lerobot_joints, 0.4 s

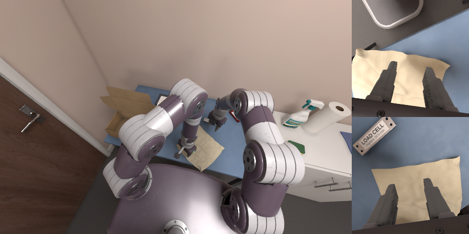R joints -11 36 41 68 0 35 -134, 491 -110 932, 0 0 -100, -58 -82 0, 44. L joints -34 36 31 113 -18 0 17, 300 27 895, 0 0 -100, 58 81 0, 44. Torso joints 807. Base. Camera 12 17 1672, 55 14 -82, 24 -97 0
{"right_j1.pos": -10.5, "right_j2.pos": 35.9, "right_j3.pos": 41.5, "right_j4.pos": 68.1, "right_j5.pos": -0.2, "right_j6.pos": 34.7, "right_j7.pos": -134.0, "right_grip.pos": 47, "left_j1.pos": -34.1, "left_j2.pos": 36.0, "left_j3.pos": 31.0, "left_j4.pos": 113.0, "left_j5.pos": -18.5, "left_j6.pos": -0.2, "left_j7.pos": 17.0, "left_grip.pos": 47, "t1.pos": 807.3, "forward.pos": 0.0, "left.pos": 0.0, "turn_left.pos": 0.0}

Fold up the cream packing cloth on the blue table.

{"right_j1.pos": -10.1, "right_j2.pos": 42.7, "right_j3.pos": 43.5, "right_j4.pos": 65.4, "right_j5.pos": -0.2, "right_j6.pos": 28.7, "right_j7.pos": -134.4, "right_grip.pos": 43, "left_j1.pos": -36.3, "left_j2.pos": 38.8, "left_j3.pos": 37.9, "left_j4.pos": 103.5, "left_j5.pos": -16.9, "left_j6.pos": -0.3, "left_j7.pos": 17.5, "left_grip.pos": 43, "t1.pos": 807.2, "forward.pos": -0.1, "left.pos": 0.1, "turn_left.pos": 0.0}
